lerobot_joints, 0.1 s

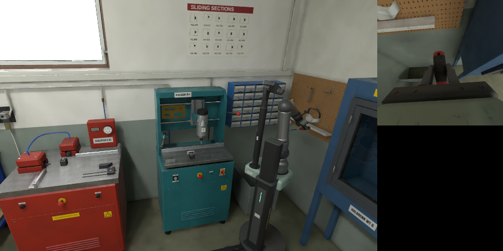R joints 23 -10 33 126 -42 31 -112, 494 8 333, 64 -31 -71, -44 -90 -1, 31. Torso joints 593. Base. Camera -1508 -594 1061, 62 69 -38, 74 -67 2
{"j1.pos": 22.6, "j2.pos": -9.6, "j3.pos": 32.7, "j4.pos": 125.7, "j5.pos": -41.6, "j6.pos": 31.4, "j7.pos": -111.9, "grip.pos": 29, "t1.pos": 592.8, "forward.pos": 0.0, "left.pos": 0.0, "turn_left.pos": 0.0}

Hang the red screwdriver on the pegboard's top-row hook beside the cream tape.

{"j1.pos": 22.1, "j2.pos": -6.0, "j3.pos": 33.2, "j4.pos": 117.8, "j5.pos": -43.7, "j6.pos": 33.3, "j7.pos": -113.8, "grip.pos": 19, "t1.pos": 592.8, "forward.pos": -0.1, "left.pos": 0.1, "turn_left.pos": 0.0}
